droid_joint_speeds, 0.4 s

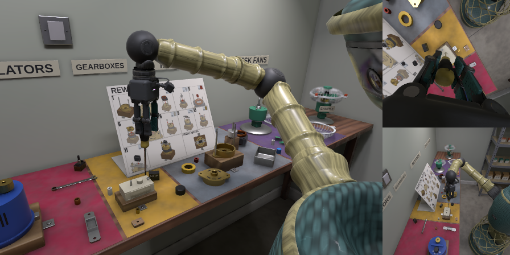R joints 129 53 80 110 -60 -103 -133, 612 -243 267, 0 0 -100, -19 98 0, 31. Torso joints 554. Camera 175 270 518, 45 -82 -35, -87 -49 2

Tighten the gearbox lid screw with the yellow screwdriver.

[0.00, 0.01, 0.00, 0.00, -0.01, 0.00, -0.01, 0.80, 0.000]
